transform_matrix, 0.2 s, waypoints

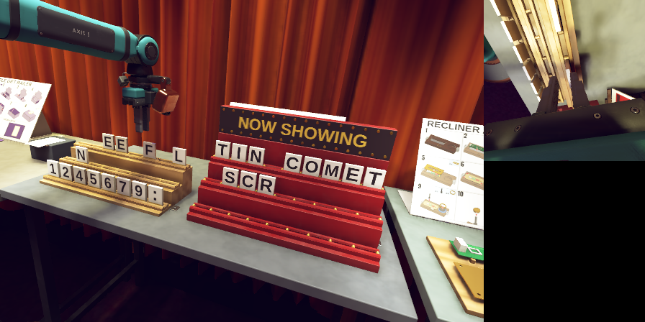R 533 -176 198, -1 -1 -100, 98 -20 0, 20. Camera -261 -570 400, 94 9 -32, 12 -99 9
matrix: 0.204 0.979 -0.006 0.533 0.979 -0.204 -0.011 -0.176 -0.011 -0.003 -1.000 0.198; gripper: 0.020

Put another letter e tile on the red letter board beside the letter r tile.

matrix: 0.204 0.979 -0.003 0.550 0.979 -0.204 -0.001 -0.116 -0.002 -0.003 -1.000 0.187
